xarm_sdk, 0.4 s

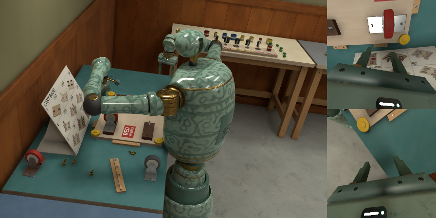R 393 -347 157, 1 1 -100, 99 15 1, 68. L 483 188 149, 0 -1 -100, -17 99 -1, 56. Base. Camera -495 1451 1073, 38 -78 -50, -86 -49 12
right.set_servo_cartesian([393.3, -346.6, 157.4, 179.5, -0.2, 98.8])
right.set_gripper_position(527)
left.set_servo_cartesian([482.9, 188.1, 148.9, -179.6, 0.0, -170.2])
left.set_gripper_position(431)
base.move(0.0, 0.0, 0.0)

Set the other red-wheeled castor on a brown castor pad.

right.set_servo_cartesian([393.2, -346.6, 157.3, 179.5, -0.2, 98.8])
left.set_servo_cartesian([445.7, 303.9, 140.8, -180.2, -0.1, -167.7])
left.set_gripper_position(454)
base.move(0.1, 0.0, 0.0)
